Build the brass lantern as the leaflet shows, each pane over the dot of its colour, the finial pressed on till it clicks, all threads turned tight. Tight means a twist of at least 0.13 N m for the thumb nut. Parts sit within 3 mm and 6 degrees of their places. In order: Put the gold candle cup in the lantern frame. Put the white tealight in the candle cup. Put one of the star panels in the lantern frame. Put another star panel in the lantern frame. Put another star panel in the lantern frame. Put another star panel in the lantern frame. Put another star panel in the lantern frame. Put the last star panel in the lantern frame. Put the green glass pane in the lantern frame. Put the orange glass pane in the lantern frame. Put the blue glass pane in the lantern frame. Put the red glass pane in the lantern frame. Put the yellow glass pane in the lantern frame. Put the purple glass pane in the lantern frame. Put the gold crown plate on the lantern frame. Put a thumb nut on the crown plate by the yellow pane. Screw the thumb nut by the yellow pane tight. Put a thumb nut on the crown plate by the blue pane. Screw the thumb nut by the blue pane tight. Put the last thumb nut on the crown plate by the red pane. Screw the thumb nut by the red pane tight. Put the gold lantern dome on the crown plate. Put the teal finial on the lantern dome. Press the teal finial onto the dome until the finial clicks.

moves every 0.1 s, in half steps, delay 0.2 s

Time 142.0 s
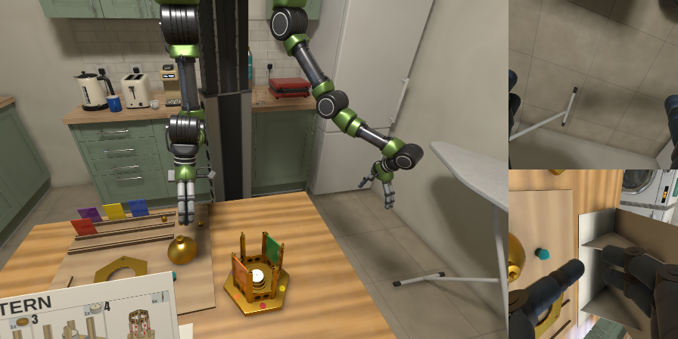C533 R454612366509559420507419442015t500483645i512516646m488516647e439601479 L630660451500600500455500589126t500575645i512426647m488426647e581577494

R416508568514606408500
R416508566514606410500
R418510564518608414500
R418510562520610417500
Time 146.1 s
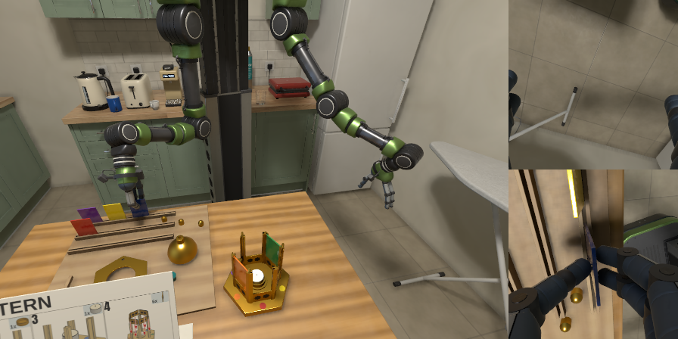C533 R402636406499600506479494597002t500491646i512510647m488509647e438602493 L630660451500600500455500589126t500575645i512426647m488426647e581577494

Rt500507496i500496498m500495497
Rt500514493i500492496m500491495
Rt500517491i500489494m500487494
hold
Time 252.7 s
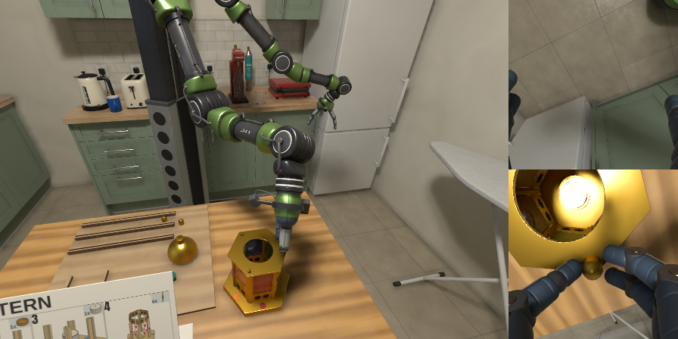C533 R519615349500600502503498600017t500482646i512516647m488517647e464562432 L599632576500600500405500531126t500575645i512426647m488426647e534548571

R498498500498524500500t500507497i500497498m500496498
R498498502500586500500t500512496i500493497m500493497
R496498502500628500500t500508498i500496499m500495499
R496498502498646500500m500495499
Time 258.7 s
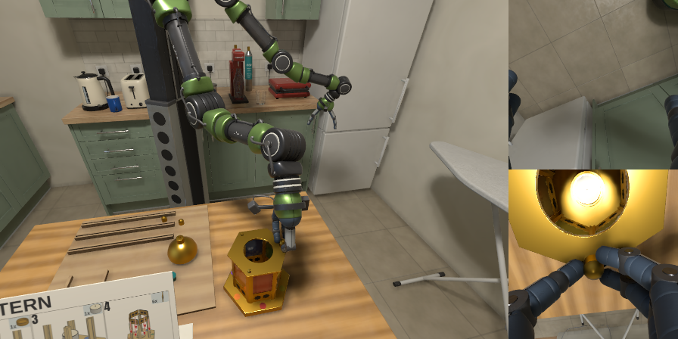C533 R519615348500600501504499600011t500484645i512511645m488512646e464562432 L599632575500600500405500531126t500575645i512426647m488426647e534548571

R494496502498656502500t500508497i500496499m500493498
R494496502498654502500t500509496i500495498m500492497
R496496502498654502500t500510496i500495498m500491497
R496496502500654502500t500511496i500494498
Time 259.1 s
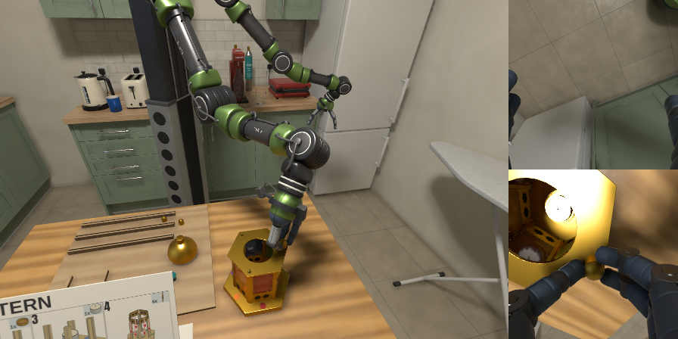C533 R519615348501600501570498572010t500485644i512510645m488512646e471556426 L599632575500600500405500531126t500575645i512426647m488426647e534548571

R494494504500630504500t500505498i500497499m500495498
R494494502500586504500t500499500i500501500m500501500
R496496502500518502500t500498500i500502500m500502500
R496496500500446500500t500497500i500503500m500502500
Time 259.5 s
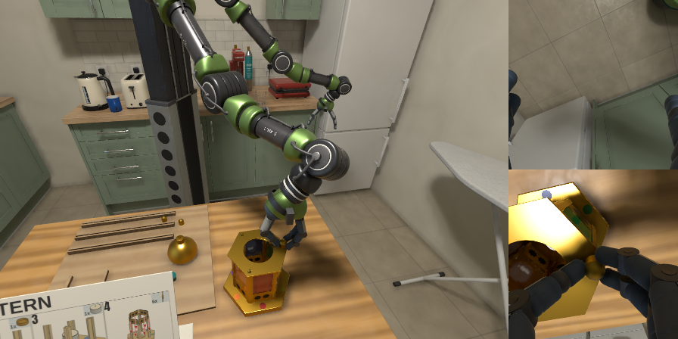C533 R519615349500600500600500496010t500485644i512511645m488513646e481542413 L599632576500600500405500531126t500575645i512426647m488426647e533548571

R496498500500392498500t500497500m500502500
R496498500500360500500
R498498500500348500500t500501500i500501500
R498496500498344502500t500501500i500503500m500502500
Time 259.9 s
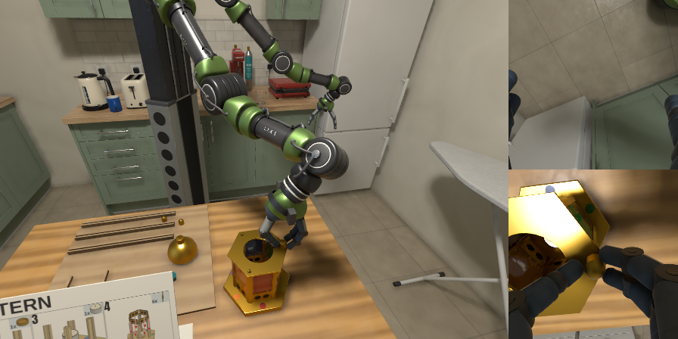C533 R519615348501600501593499536016t500482644i512514646m488516647e477549419 L599632576500600500405500531126t500575645i512426647m488426647e533549571

R498496500498344502500t500499501i500504501m500503500
R498498500498344500500
R498498500498344500500t500503501i500497501m500495500
R498498500498344498500m500495500
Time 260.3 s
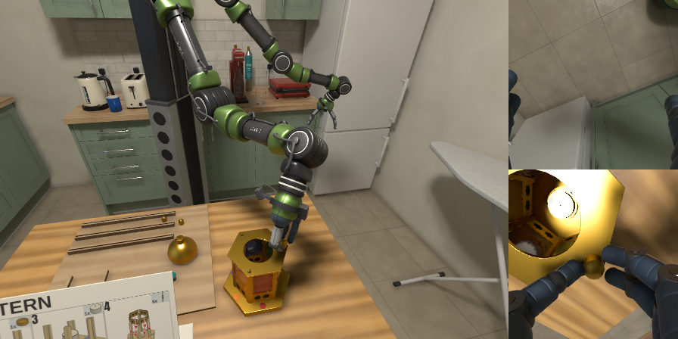C533 R519615348500600502534498594019t500481645i512517646m488518647e468559429 L599632576500600500405500531126t500575645i512426647m488426647e534548571

R498496498496372498500t500504500i500495500m500495500
R500498498496420498500t500501500i500499500m500499500
R498498500496488498500t500504498i500498499m500498499
R498498502500558500500t500508497i500495498m500495498
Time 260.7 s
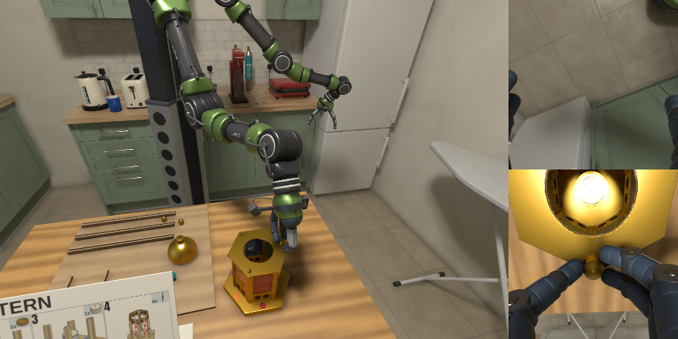C533 R519615348499600501463499593013t500484646i512513647m488514647e460564433 L599632575500600500405500531126t500575645i512426647m488426647e534548571

R496498502500610500500t500506497i500496498m500496498
R496498502500638500500t500505498i500498499m500497499
R494496502498650500500t500506498m500497499
R494496502498654502500t500507498i500497499m500496499
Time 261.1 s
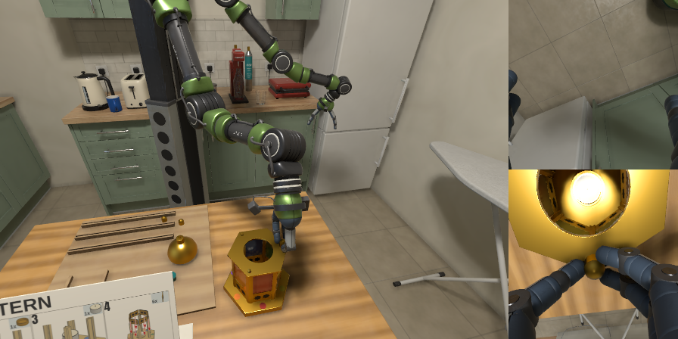C533 R519615348500600502503498600010t500485645i512511645m488512646e464562432 L599632575500600500405500531126t500575645i512426647m488426647e534548571

R494496502498656502500t500509497m500495498
R496496504498656504500t500509496i500495498m500494498
R496496504500654504500t500510496i500494498m500493497
R496496504500654504500
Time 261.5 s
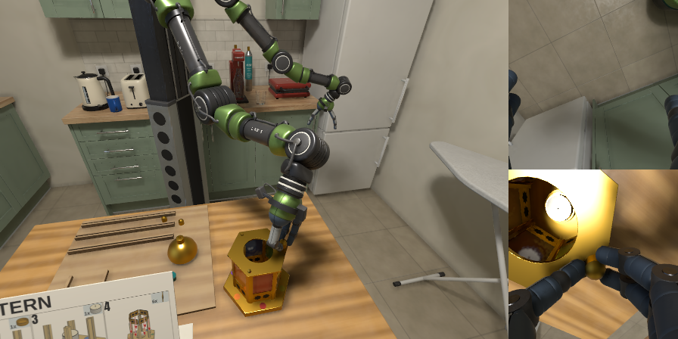C533 R519615348501600501570498572009t500486645i512511645m488512646e471556426 L599632575500600500405500531126t500575645i512426647m488426647e534548571

R496494504500630502500t500505498i500497499m500497499
R494494504500588502500t500499500i500501500m500500501
Rt500498500i500502500m500502500
Rt500497500i500503500m500503500
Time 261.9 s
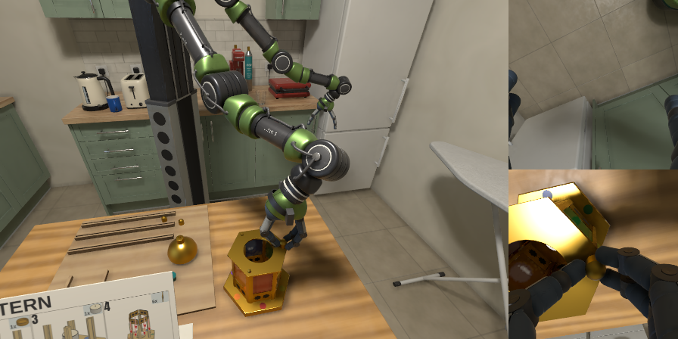C533 R519615348501600500600499501009t500486644i512511645m488512646e480544414 L599632575500600500405500531126t500575645i512426647m488426647e533548571

R496496502t500497500i500503500m500503499
Rt500498500
Ri500502500
R498498502500500500500
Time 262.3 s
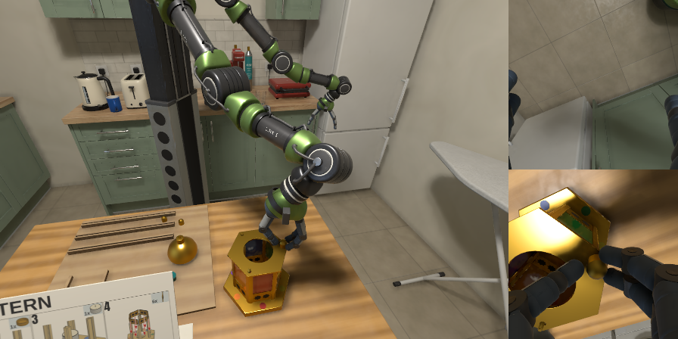C533 R518615349500600500599500489016t500482644i512514646m488516646e481541412 L599632576500600500405500531126t500575645i512426647m488426647e533549571

hold
R498498502500492500500
R500498502500454500500i500501500m500501500
R500498500500408500500t500499501i500502501m500502501
R498498500500370500500t500498501i500503501
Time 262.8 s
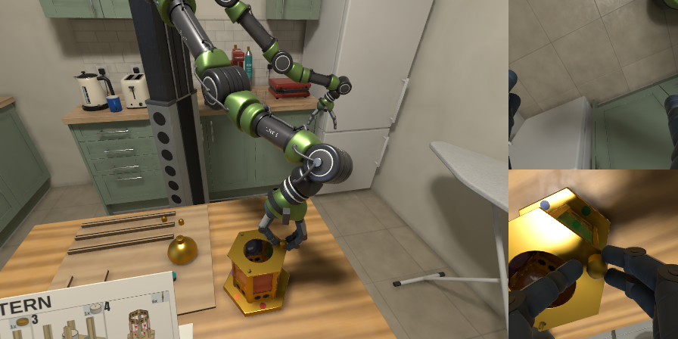C533 R518615348500600500600500491017t500482644i512516646m488517646e481541412 L599632575500600500405500531126t500575645i512426647m488426647e533548571

R498496502498352500500
R496496502498346500500
R496498502498344500500
R496498500498344500500
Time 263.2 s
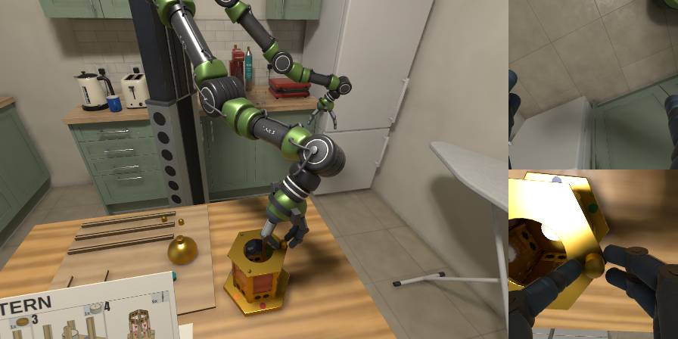C533 R519615348501600501589499545020t500481645i512518647m488518646e476550420 L599632575500600500405500531126t500575645i512426647m488426647e533548571

R498498500498344500500t500504500i500496500m500496500
R498498498496344500500t500505500i500495500m500495500
R500498498496352498500i500495500
R500498498496394498500t500499500i500495500m500495500
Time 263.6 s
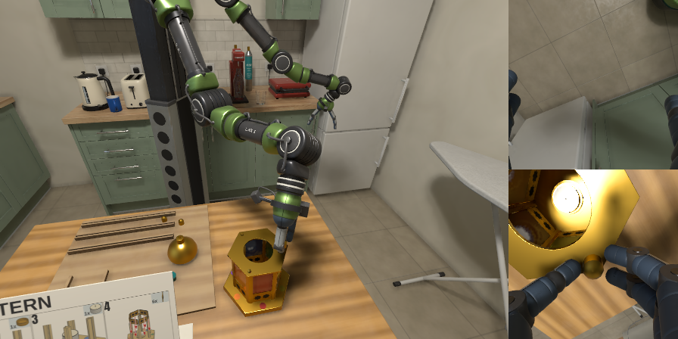C533 R519615348500600502514498599018t500482645i512517647m488517647e464562431 L599632576500600500405500531126t500575645i512426647m488426647e534548571

R500498500496450498500t500502499i500499499m500499499
R498498500498526500500t500507497i500497498m500497498
R496498500500586500500t500510496i500495497m500495497
R496498502500628500500t500506498i500497499m500496499
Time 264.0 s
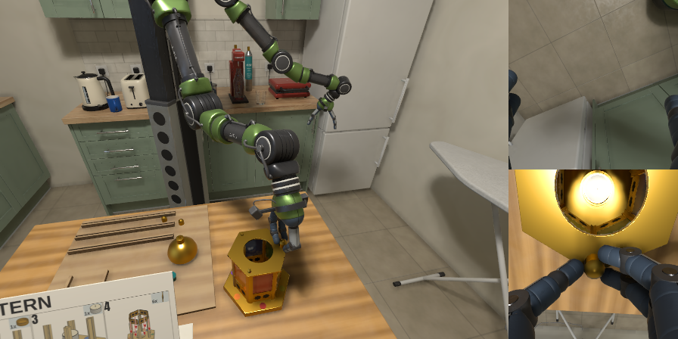C533 R519615348500600500461500592013t500483645i512513646m488513646e460564433 L599632575500600500405500531126t500575645i512426647m488426647e534548571

R494496502500646500500t500506498i500497499
R494496502498652502500t500507498i500496499m500497499
R494496502498654502500t500509497i500495499m500496499
R494496504498656502500t500510496i500494498m500495498
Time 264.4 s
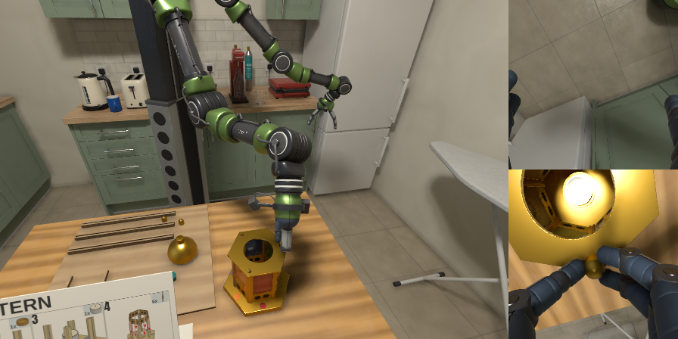C533 R519615348500600501514499599010t500485645i512512645m488511645e465561431 L599632575500600500405500531126t500575645i512426647m488426647e534548571

R496496504498656502500t500511496i500493498m500494498
R496496504500654504500i500493497
R496496506500646504500t500508497i500495498m500495498
R496494506502608504500t500503499i500498499m500499499
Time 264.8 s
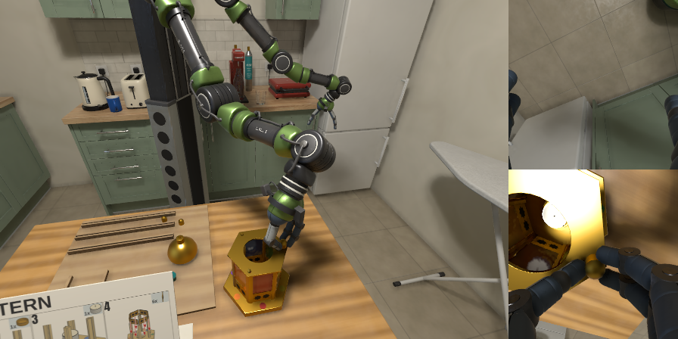C533 R519615348502600500589499546008t500486644i512511646m488511645e477549419 L599632575500600500405500531126t500575645i512426647m488426647e533548571

R496494504500558502500t500499500i500501500m500501500
R496496502502482500500t500498500i500502500m500502500
R496496502500418500500t500497500i500503500m500503500
R496496502500372500500t500497500i500503500m500503500
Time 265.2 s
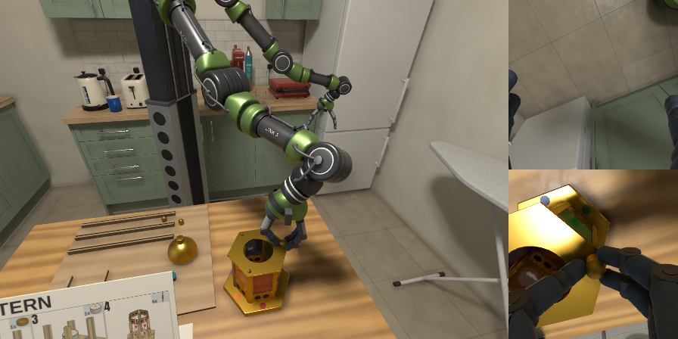C533 R519615348500600500600500493011t500485645i512512646m488512646e481541412 L599632575500600500405500531126t500575645i512426647m488426647e533548571

R498496502500352500500
R498496500498346500500i500502500m500502500
R498498500498344500500i500503500m500503500
R496498500498344500500m500503501
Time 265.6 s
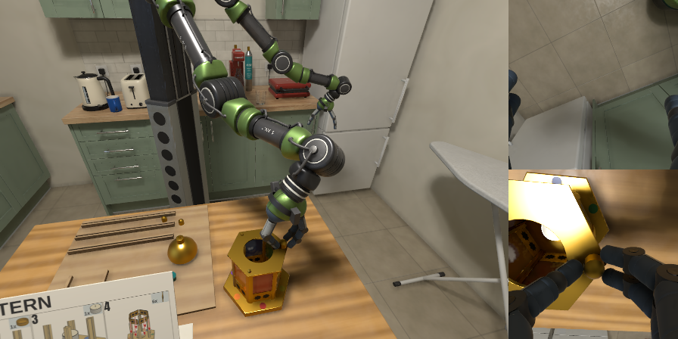C533 R519615348501600501584499555017t500482645i512515646m488515646e474553423 L599632576500600500405500531126t500575645i512426647m488426647e533548571

R496498500498344500500t500503501i500497501m500498501
R498498500496344500500i500497501
R500496498496352498500t500504500i500496500m500496500
R500498498496394498500t500499500i500495500m500495500
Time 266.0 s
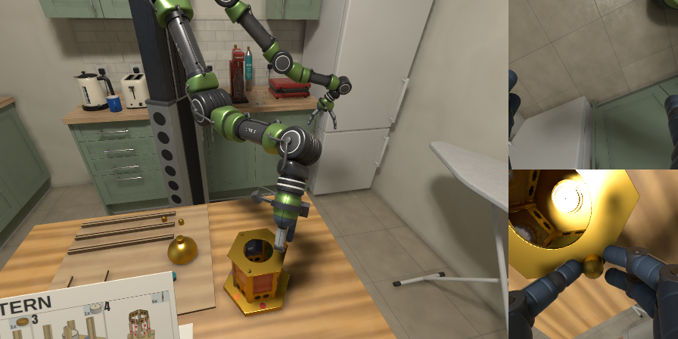C533 R519615348500600502514498599017t500482645i512516646m488516646e464562431 L599632576500600500405500531126t500575645i512426647m488426647e534548571

R500498498496450498500t500503499i500498500m500499500
R498500500498526500500t500507497i500496498m500497498
R496498502500586500500t500512496i500494497m500494497
R496498502500628500500t500512495i500492496m500492496
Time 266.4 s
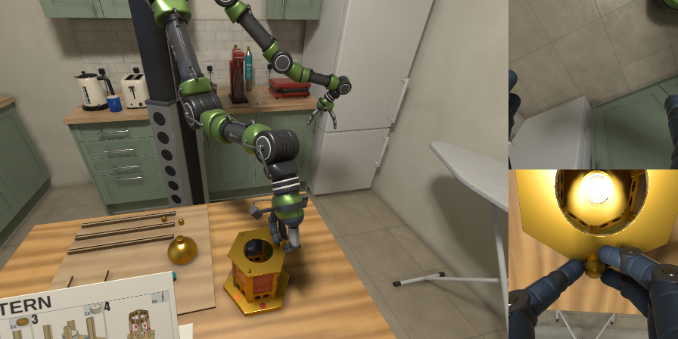C533 R519615348500600500461500592012t500484645i512513647m488513647e460564433 L599632575500600500405500531126t500575645i512426647m488426647e534548571

R496498502500646500500i500493497
R496496502498654502500t500512495
R494496504498656502500m500493498
R494496504498656502500
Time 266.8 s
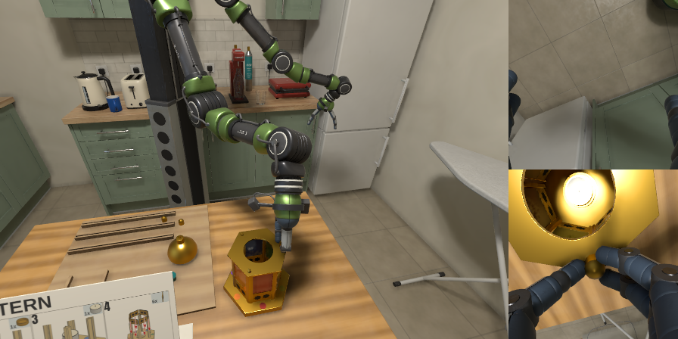C533 R519615348501600502524498597009t500486644i512511645m488512645e467560429 L599632575500600500405500531126t500575645i512426647m488426647e534548571

R496496504498654502500
R496496504500654504500
R496496506500648504500t500508497i500495498m500495498
R496494504502610504500t500503499i500498499m500498499
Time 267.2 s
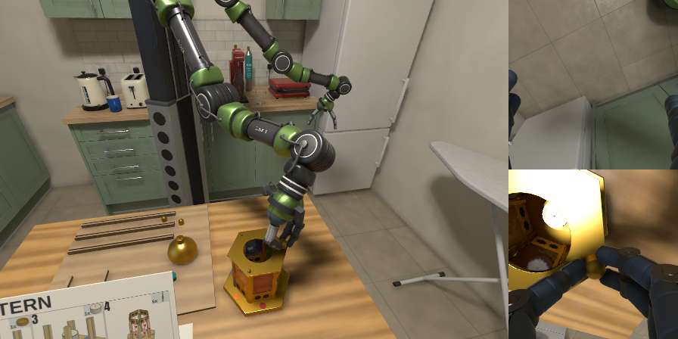C533 R519615348502600500583498556008t500486644i512511645m488512646e474552422 L599632575500600500405500531126t500575645i512426647m488426647e534548571

R496494504502568504500t500499500i500501500m500501500
R496496504502530502500t500498500i500502500m500502500
Rt500497500i500503500m500503500
Ri500503500m500503500
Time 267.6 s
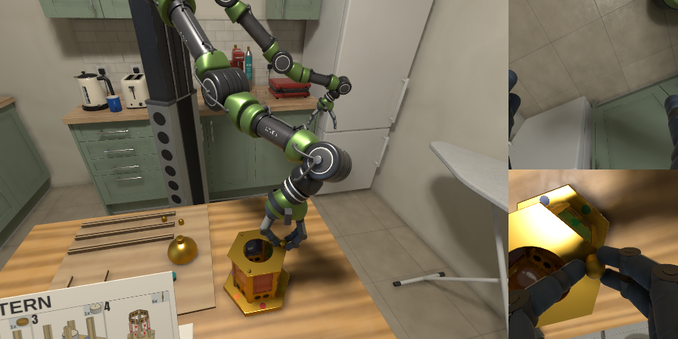C533 R519615348500600500600500491011t500484645i512512645m488513646e481540411 L599632575500600500405500531126t500575645i512426647m488426647e534548571

hold
R496496502i500503500m500502500
Rt500499500i500503500m500502500
Ri500503501m500502501
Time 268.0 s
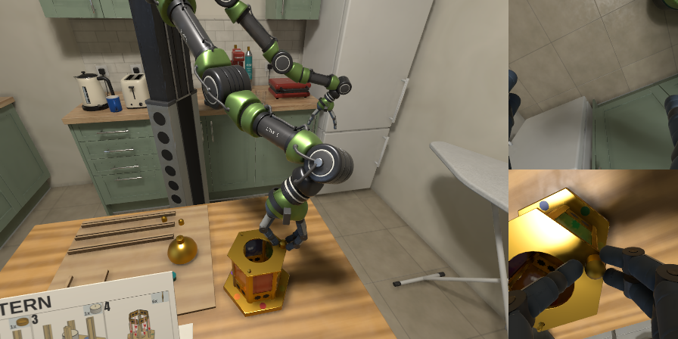C533 R519615349500600500599500489017t500482645i512515645m488516646e481540411 L599632576500600500405500531126t500575645i512426647m488426647e533548571

R498498502500492500500t500499501m500502501
R498498502500452500500t500499501i500502501
R498498502500406498500
R496498502498370500500
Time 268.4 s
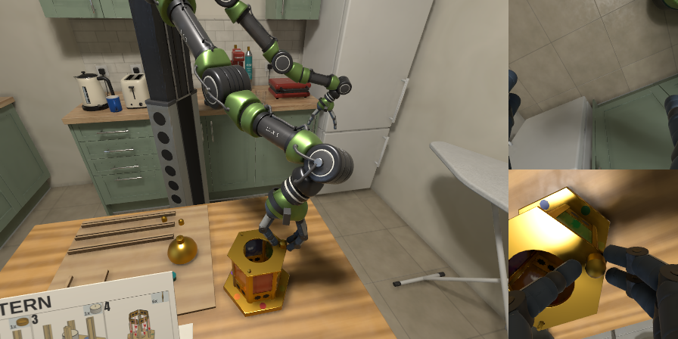C533 R519615348500600500600500491020t500481645i512518646m488518647e481540411 L599632575500600500405500531126t500575645i512426647m488426647e533548571

R496498502498352500500
R496498502498346500500t500499500
R498498500498344500500
R498498498498344500500
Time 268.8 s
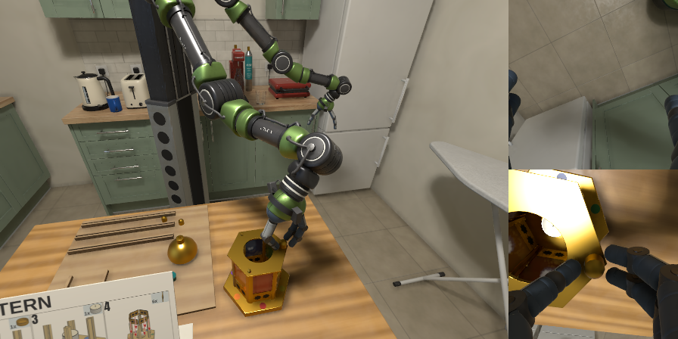C533 R519615348501600501578499563021t500480646i512519647m488518647e474553423 L599632576500600500405500531126t500575645i512426647m488426647e533548571

R498498498496344500500t500504500i500496500m500496500
R498498498498344500500t500505500i500495500m500495500
R498498500496352498500t500505500i500495500m500495500
R498498498496394498500t500499500i500495500m500495500
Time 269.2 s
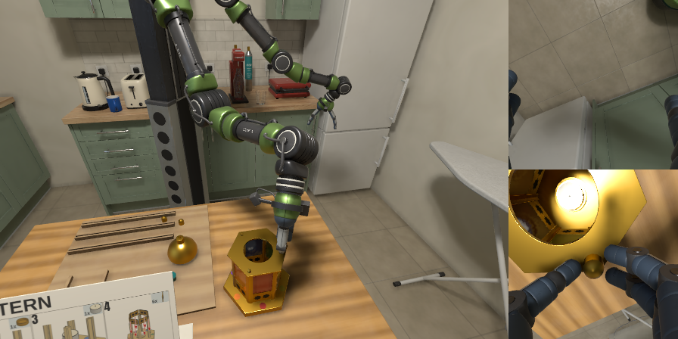C533 R519615348500600502503498600017t500482646i512516647m488516647e464562431 L599632576500600500405500531126t500575645i512426647m488426647e534548571

R500498498496450498500t500502499i500499499m500499499
R498498500498524500500t500506497i500497498m500497498
R498498502500586500500t500510496i500496497m500495497
R496498502500628500500t500505499i500498500m500497499
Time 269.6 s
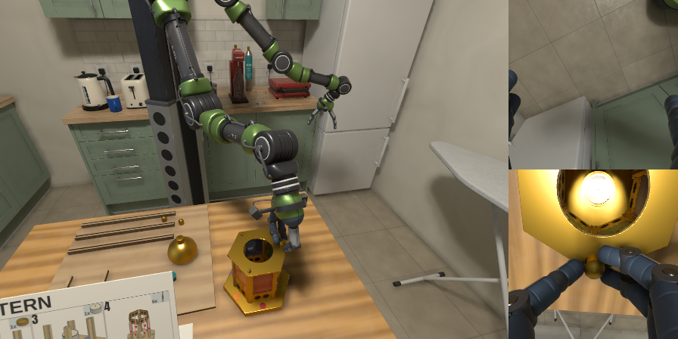C533 R519615348500600500464500593012t500484645i512512646m488513646e460564433 L599632576500600500405500531126t500575645i512426647m488426647e534548571

R496498502500646500500t500505499i500499500m500497499
R494496502498654500500t500506498i500498500m500497499
R494496502498654502500t500507497i500496498m500495498
R494496504498656502500t500509497i500495498m500494498
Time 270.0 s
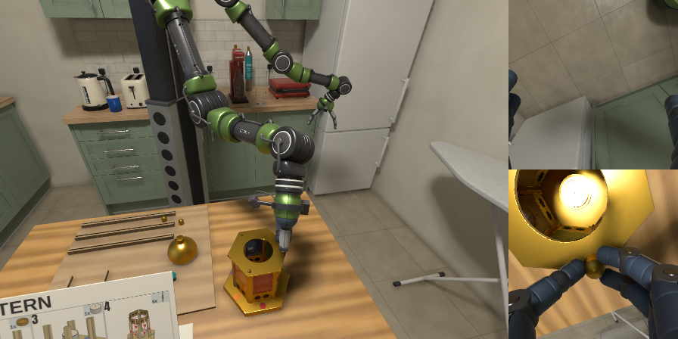C533 R519615348501600501534498594010t500485645i512512646m488512646e467560429 L599632575500600500405500531126t500575645i512426647m488426647e534548571

R496496504498654504500t500509497i500495498m500493498
R496496504500654504500t500510496i500494498
R496496504500646504500t500508497i500495498m500495498
R494496504500610502500t500503499i500498499m500499499
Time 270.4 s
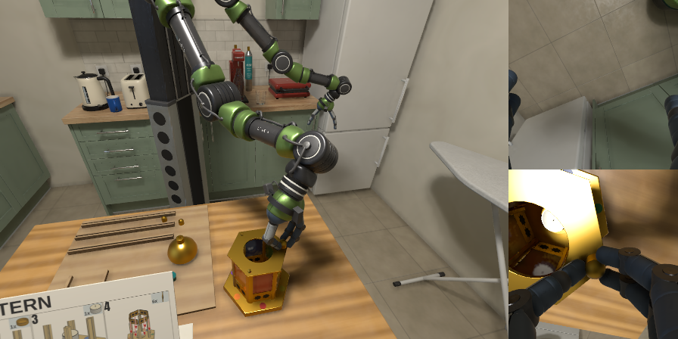C533 R519615348501600500588499547008t500486644i512511645m488512646e474552422 L599632575500600500405500531126t500575645i512426647m488426647e534548571

R496496504500558502500t500499500i500501500m500501500
R496496502502482500500t500497500i500502500m500502500
R498496502502418500500t500496500i500503500m500503500
R496496502502372500500i500503500m500503500
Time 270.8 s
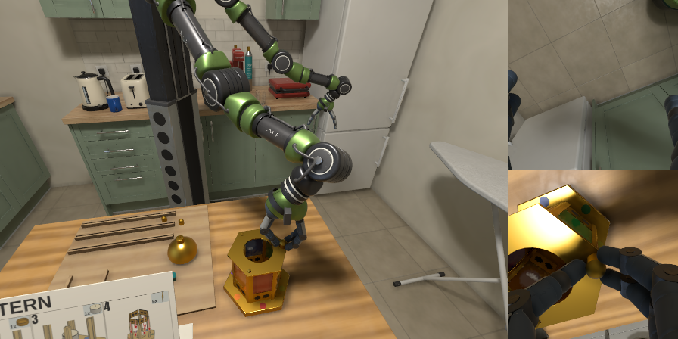C533 R519615348500600499600500493011t500485645i512512645m488513646e481541413 L599632575500600500405500531126t500575645i512426647m488426647e533548571

R496496502500352500500
R496496500498346500500i500503500m500503500
R496498500498344500500t500499501i500503501
R498498500496344500500i500503501m500502501
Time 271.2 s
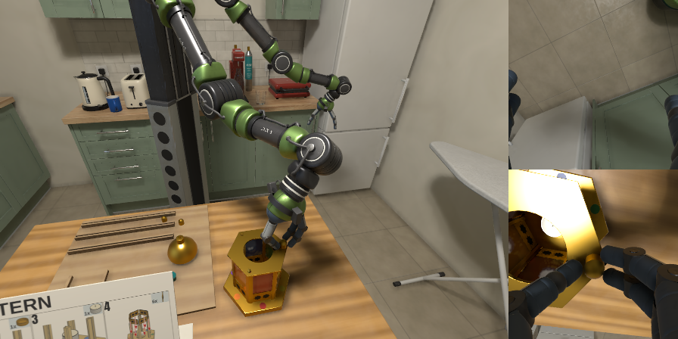C533 R519615348501600501584498555017t500482645i512515645m488516646e476550420 L599632576500600500405500531126t500575645i512426647m488426647e533549571

R498498500496344500500t500502501i500498501m500497501
R498498500496344500500t500504501i500496501
R500498498496354500500t500505500m500495500
R500498498496394498500t500500499i500495500m500495500
